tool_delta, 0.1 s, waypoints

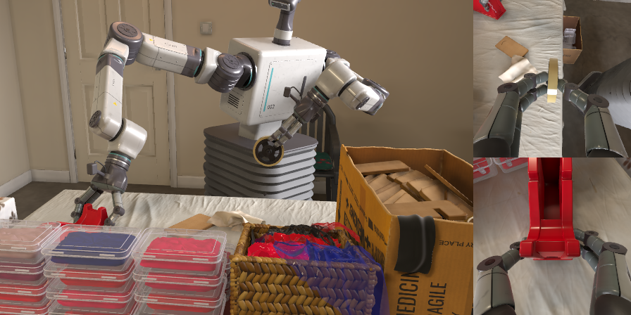R -339 455 981, -28 78 -56, -89 0 45, 61, tips 0 -40 145, 12 38 146, -12 38 146. L 113 304 1236, -67 74 7, 10 0 99, 11, tips 0 15 145, 12 -13 146, -12 -13 147. Camera 504, 0 28 96, 100 -1 0

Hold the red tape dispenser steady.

R462508468512500485485t500531491i500474494m500474494 L500500500500500500489t500482492i500514494m500515493
